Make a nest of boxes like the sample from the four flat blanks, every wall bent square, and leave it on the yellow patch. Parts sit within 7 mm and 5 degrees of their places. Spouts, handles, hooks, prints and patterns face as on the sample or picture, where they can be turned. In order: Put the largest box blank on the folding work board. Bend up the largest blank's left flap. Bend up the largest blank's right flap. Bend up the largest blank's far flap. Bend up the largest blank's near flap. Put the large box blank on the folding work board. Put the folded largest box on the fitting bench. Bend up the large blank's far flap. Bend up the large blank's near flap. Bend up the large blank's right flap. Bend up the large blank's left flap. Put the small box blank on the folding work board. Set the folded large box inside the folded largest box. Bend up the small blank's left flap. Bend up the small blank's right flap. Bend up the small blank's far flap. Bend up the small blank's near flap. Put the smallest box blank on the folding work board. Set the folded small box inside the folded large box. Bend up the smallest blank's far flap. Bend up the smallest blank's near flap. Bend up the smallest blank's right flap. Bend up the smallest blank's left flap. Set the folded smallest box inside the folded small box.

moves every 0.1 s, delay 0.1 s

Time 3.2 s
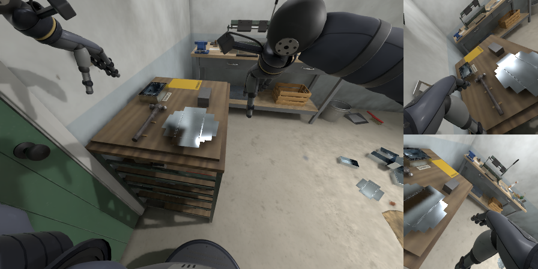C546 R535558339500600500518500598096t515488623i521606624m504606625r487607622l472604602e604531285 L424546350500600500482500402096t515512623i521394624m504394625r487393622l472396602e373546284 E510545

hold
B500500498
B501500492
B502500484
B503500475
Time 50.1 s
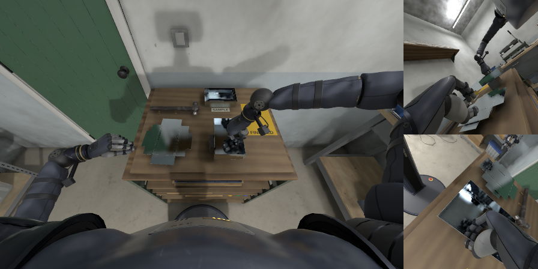C557 R542631329537593500407537501000t517535623i524549623m506550623r490543556l478541551e608541298 L424627314573562530442579480016t515469624i523437626m506438625r490460566l479461560e385609224 E500556

Rt502537481i494489494m499484490 L504519500502487490500
L503510500501493495500
L501502501500498499500
Ri501490496
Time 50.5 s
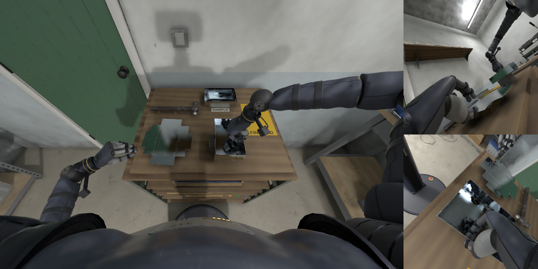C557 R543632328538592500408538501000t516535623i518549622m505550622r490543556l478541551e608540298 L424633315574551544456586474016t515469624i523437626m506438625r490460566l479461560e396617217 E500556

hold
R504505501
Rt501536481
L502500501
hold
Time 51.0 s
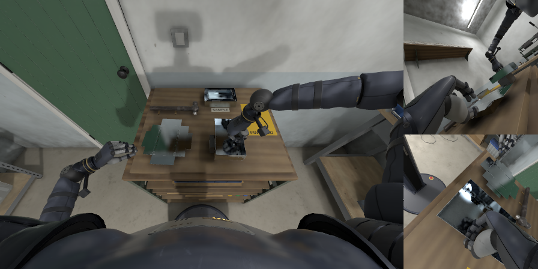C557 R543632328539592500408539500000t517535623i521549623m506551622r490543556l478541551e608540298 L424633314574552543455586474016t515469624i523437626m506438625r490460566l479461560e396616217 E500556

L501500501
hold
Rt499536482i500491496
L501501501
R503506500499500494500 L503508502501500499500
R503507499499500493500 L506515503501500497500
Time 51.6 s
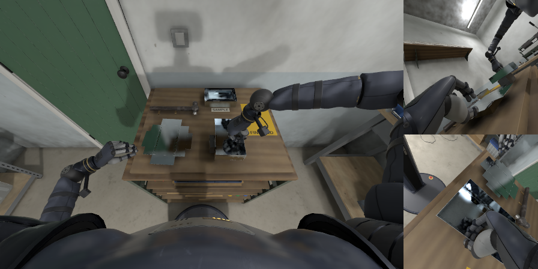C557 R543631329539592501408539501000t517535623i522549623m506551623r490543556l478541551e608540298 L425634315574551543455586475016t515469624i523437626m506438625r490460566l479461560e396617217 E500556

L509518505502500497500
Rt499528488i499494498m499487493 L511518506502500497500
R503502499499500499500t499510497i500498499m500495498 L514512508
R502499499499500504500t500499500i500501500m500501500 L516505510t500495500i500506500m500505500e504504506
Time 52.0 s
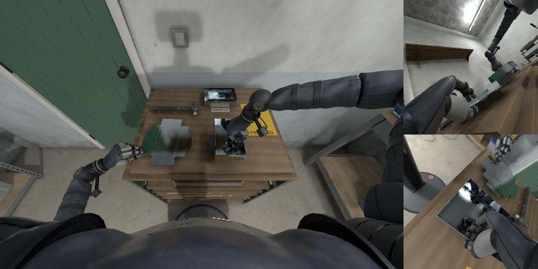C557 R543632329539592501408539501000t517535623i522549623m506551623r490543556l478541551e607540298 L429641316577547544460589477016t515469624i523437626m506438625r490460566l479461560e401621220 E500556

R502498498t500498500i500502500m500502500 L516501509i500507500
R501498499499499499500t500497500i500503500m500504500 L513499507500500500500t500495500i500507499m500506500
Rt500496500i500503500m500504500 L507497504502500497500t500495500i500507499m500506500
R499496500500500500500t500497500i500503500 L501496501503500495500t500497500i500506500m500506500
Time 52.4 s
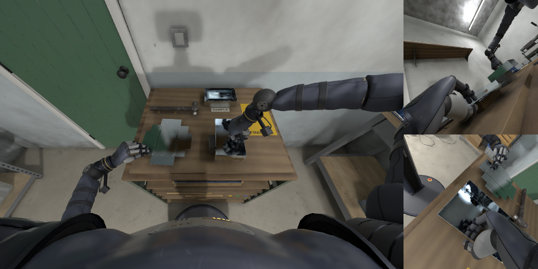C557 R543631328535594501406535500005t517532623i523552623m506553623r490543556l478541551e609541296 L435641320577546544460589477005t515464625i523444626m506443626r490460566l479461560e403622222 E500556

R499481500500501503500t499500500i500506501m500506501r500498502l500499502 L499495500503500494500t500498499i500501499m500501499
R498466500500501506500t499501501i501507502m500507502r500499504l501498505 L500495499503500495500t502483493i498507496m499506495r500500499l500500498
R488463500500501510500t498501501i501506502r500499503 L501496499502500497500t504468485i497513493m499512492r500500497
R474469499500501513500r500500502l500499504 Lt505461478i496518491m498517490l500500497
